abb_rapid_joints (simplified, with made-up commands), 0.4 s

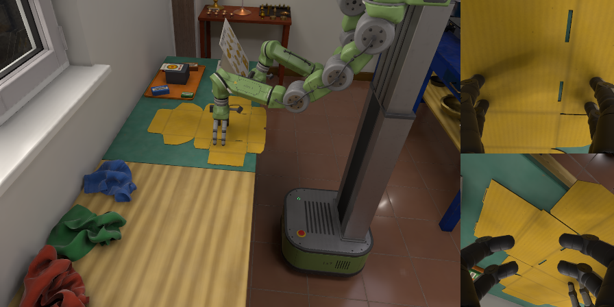R joints 1 -14 19 110 42 -114 -89, 475 -188 62, 36 6 -93, -57 80 -17, 48, tips 18 -32 130, 18 32 130, -18 32 130, -18 -32 131. L joints -14 27 7 64 42 -122 -34, 574 73 16, 0 0 -100, 0 100 0, 126, tips 18 74 147, 18 -74 147, -18 -74 147, -18 74 147. Torso joints 743. Base. Camera 420 1299 877, 7 -78 -62, -99 -11 2
T_ROB_R: MoveAbsJ [1.0,-13.9,18.7,110.1,41.6,-114.3,-89.5], v10, fine, tool0;
T_ROB_R: g_MoveTo 48.2;
T_ROB_R: Set_thumb [18.0,-32.2,130.2];
T_ROB_R: Set_index [18.4,32.1,130.3];
T_ROB_R: Set_middle [-18.4,32.1,130.3];
T_ROB_R: Set_ring [-18.4,-31.7,131.0];
T_ROB_L: MoveAbsJ [-14.2,27.3,6.7,64.4,41.7,-121.7,-33.8], v10, fine, tool0;
T_ROB_L: g_MoveTo 126.1;
T_ROB_L: Set_thumb [18.4,73.9,146.9];
T_ROB_L: Set_index [18.4,-74.0,146.6];
T_ROB_L: Set_middle [-18.4,-74.0,146.6];
T_ROB_L: Set_ring [-18.4,74.1,146.5];
Set_torso [742.6];
Set_base [0.0,0.0,0.0];

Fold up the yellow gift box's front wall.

T_ROB_R: MoveAbsJ [-19.5,-27.1,12.6,124.0,19.9,-97.6,-113.9], v300, fine, tool0;
T_ROB_R: g_MoveTo 48.4;
T_ROB_R: Set_thumb [18.0,-32.2,130.1];
T_ROB_R: Set_index [18.4,32.6,130.4];
T_ROB_R: Set_middle [-18.4,32.6,130.4];
T_ROB_R: Set_ring [-18.4,-32.2,130.9];
T_ROB_L: MoveAbsJ [-14.0,28.6,4.8,62.0,39.5,-117.6,-36.4], v30, fine, tool0;
T_ROB_L: Set_thumb [18.4,74.1,146.8];
T_ROB_L: Set_index [18.4,-74.1,146.5];
T_ROB_L: Set_middle [-18.4,-74.1,146.5];
Set_base [0.1,0.1,0.0];
